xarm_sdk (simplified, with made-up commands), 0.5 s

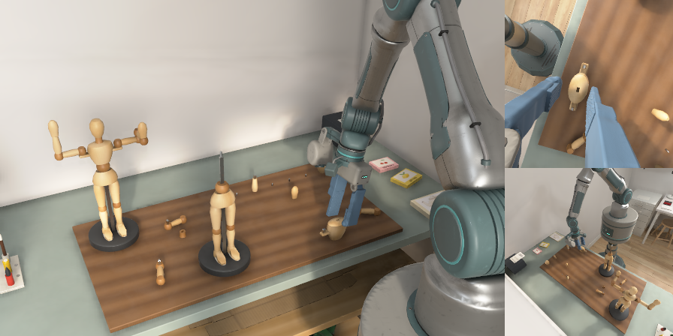R 519 18 74, -7 20 -98, 95 30 0, 45. Camera -488 466 844, 83 -20 -51, -23 -97 0
arm.set_servo_cartesian([518.8, 18.4, 74.1, -179.8, -12.0, 107.6])
arm.set_gripper_position(424)

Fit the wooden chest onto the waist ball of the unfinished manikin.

arm.set_servo_cartesian([515.4, 22.7, 48.6, -179.8, -11.9, 107.6])
